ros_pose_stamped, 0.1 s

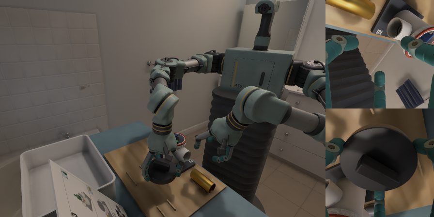R 632 -104 101, 0 0 -100, 34 -94 0, 98, tips 0 -59 146, 49 27 146, -49 28 146. L 498 -4 160, -12 -49 -86, 73 -63 25, 66, tips 0 41 147, 35 -21 147, -35 -20 147. Base. Camera 1000 179 525, -73 -56 -40, -62 78 3
right_pose: {position: {x: 0.6324, y: -0.1037, z: 0.1005}, orientation: {x: -0.985, y: -0.173, z: -0.001, w: 0.001}}
right_gripper: {position: 0.0982}
right_thumb: {thumb_x: 0.0000, thumb_y: -0.0585, thumb_z: 0.1463}
right_index: {index_x: 0.0491, index_y: 0.0275, index_z: 0.1464}
right_middle: {middle_x: -0.0491, middle_y: 0.0279, middle_z: 0.1464}
left_pose: {position: {x: 0.4976, y: -0.0039, z: 0.1596}, orientation: {x: 0.889, y: 0.376, z: -0.158, w: 0.207}}
left_gripper: {position: 0.0657}
left_thumb: {thumb_x: 0.0000, thumb_y: 0.0407, thumb_z: 0.1465}
left_index: {index_x: 0.0353, index_y: -0.0205, index_z: 0.1467}
left_middle: {middle_x: -0.0355, middle_y: -0.0205, middle_z: 0.1465}
base: {forward: 0.0000, left: 0.0000, turn_left: 0.000}

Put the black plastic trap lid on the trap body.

right_pose: {position: {x: 0.5925, y: -0.1183, z: 0.1492}, orientation: {x: -0.977, y: -0.212, z: 0.000, w: 0.000}}
right_gripper: {position: 0.0832}
right_thumb: {thumb_x: 0.0000, thumb_y: -0.0352, thumb_z: 0.1444}
right_index: {index_x: 0.0178, index_y: 0.0107, index_z: 0.1404}
right_middle: {middle_x: -0.0183, middle_y: 0.0107, middle_z: 0.1405}
left_pose: {position: {x: 0.4983, y: -0.0040, z: 0.1593}, orientation: {x: 0.889, y: 0.376, z: -0.157, w: 0.207}}
left_gripper: {position: 0.0659}
left_thumb: {thumb_x: 0.0000, thumb_y: 0.0408, thumb_z: 0.1465}
left_index: {index_x: 0.0345, index_y: -0.0202, index_z: 0.1467}
left_middle: {middle_x: -0.0347, middle_y: -0.0202, middle_z: 0.1464}
base: {forward: 0.0000, left: 0.0001, turn_left: 0.000}
